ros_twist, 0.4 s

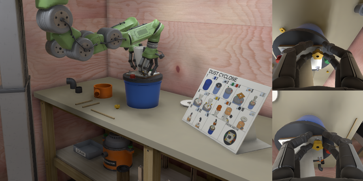R 557 134 210, -12 17 -98, -82 -57 1, 25, tips 18 -20 146, 18 20 147, -18 22 147, -18 -22 147. L 553 315 210, 13 -17 -98, 80 60 0, 22, tips 18 19 146, 18 -19 146, -18 -21 147, -18 22 147. Base. Camera 109 -1577 594, 21 94 -27, 98 -22 0

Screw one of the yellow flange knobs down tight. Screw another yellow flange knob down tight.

right_twist: {linear: {x: -0.030, y: -0.007, z: 0.002}, angular: {x: -0.02, y: -0.01, z: -1.74}}
right_gripper: {position: 0.000}
right_thumb: {thumb_x: 0.000, thumb_y: 0.071, thumb_z: -0.029}
right_index: {index_x: 0.000, index_y: -0.089, index_z: -0.044}
right_middle: {middle_x: 0.000, middle_y: -0.092, middle_z: -0.044}
right_ring: {ring_x: 0.000, ring_y: 0.094, ring_z: -0.047}
left_twist: {linear: {x: 0.031, y: 0.008, z: -0.001}, angular: {x: 0.02, y: 0.00, z: -1.79}}
left_gripper: {position: 0.000}
left_thumb: {thumb_x: 0.000, thumb_y: -0.047, thumb_z: -0.018}
left_index: {index_x: 0.000, index_y: 0.062, index_z: -0.025}
left_middle: {middle_x: 0.000, middle_y: 0.068, middle_z: -0.032}
left_ring: {ring_x: 0.000, ring_y: -0.068, ring_z: -0.032}
cmd_vel: {linear: {x: 0.000, y: 0.000}, angular: {z: 0.000}}
